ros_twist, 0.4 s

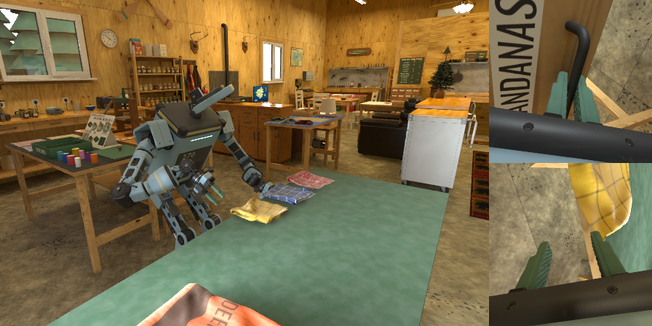R 522 -239 837, 75 18 -63, 64 -1 76, 50. L 589 188 678, 88 0 -47, -47 -1 -88, 10. Base. Camera 1363 -1122 1374, -59 75 -29, 79 61 -2

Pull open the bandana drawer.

right_twist: {linear: {x: 0.000, y: 0.000, z: 0.000}, angular: {x: 0.00, y: 0.00, z: 0.00}}
right_gripper: {position: 0.050}
left_twist: {linear: {x: -0.102, y: 0.000, z: 0.000}, angular: {x: 0.00, y: 0.00, z: 0.00}}
left_gripper: {position: 0.000}
cmd_vel: {linear: {x: 0.000, y: 0.000}, angular: {z: 0.000}}
